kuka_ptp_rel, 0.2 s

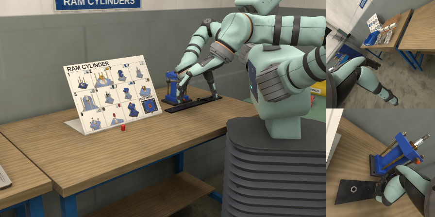R joints 108 78 -119 129 -145 107 -56, 402 -349 51, 0 0 -100, 11 -99 0, 2, tips 15 28 90, 15 49 92, 5 36 54. L joints 74 147 -50 132 129 -69 57, 328 436 308, 0 0 -100, -94 -35 0, 81, tips 13 10 103, 18 -89 104, 3 -90 105. Torso joints 203. Base. Camera 346 1295 576, 8 -94 -33, -100 -9 1

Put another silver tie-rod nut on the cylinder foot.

R: PTP_REL {A1 1.91, A2 0.86, A3 0.29, A4 0.43, A5 1.34, A6 1.62, A7 -1.20}
R: GRIP(0.0)
R: SET_middle({middle_x 0.0, middle_y 1.0, middle_z -1.5})
L: PTP_REL {A1 0.11, A2 0.11, A3 -0.10, A4 0.04, A5 0.05, A6 0.02, A7 -0.10}
